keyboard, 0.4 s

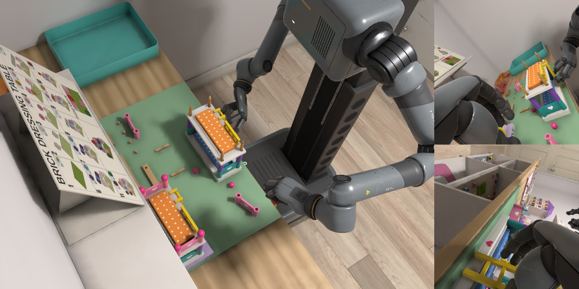R 99 1345 860, -78 41 -48, 53 2 -85, 46, tips 17 15 124, 26 77 125, 6 78 125, -13 40 62. L 241 1168 521, -27 94 21, 74 34 -58, 25, tips 16 -26 124, 25 -67 124, 6 -67 124, -13 -40 67. Base. Camera 1415, 5 86 50, 100 -6 0

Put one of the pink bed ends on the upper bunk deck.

R> d3 r2 w2 x1 ring 0 0 2 L> a2 f1 w2 e2 thumb 0 1 -1 index 0 -2 0 middle 0 -1 0
